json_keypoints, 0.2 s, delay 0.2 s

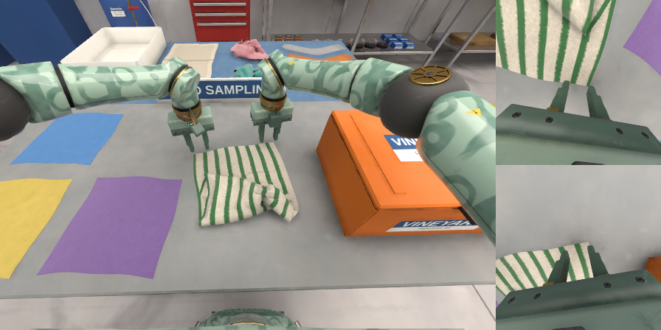R 618 -66 37, 0 0 -100, 21 -98 0, 35. L 575 148 40, 1 -1 -100, -22 98 -1, 34. Base. Head 0 52. Camera 161 0 469, 62 0 -78, 0 -100 0
{"right": {"points": [617.8, -65.7, 157.4, 612.7, -39.1, 37.3, 624.2, -93.1, 37.5]}, "left": {"points": [574.3, 149.0, 160.1, 569.3, 174.2, 39.8, 581.1, 121.5, 40.4]}, "base": [0.0, 0.0, 0.000], "head": [0.000, 0.900]}

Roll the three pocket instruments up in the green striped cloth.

{"right": {"points": [619.4, -64.9, 140.8, 614.3, -38.3, 20.6, 625.8, -92.2, 20.9]}, "left": {"points": [575.1, 148.2, 142.7, 570.0, 173.4, 22.5, 581.9, 120.8, 23.0]}}
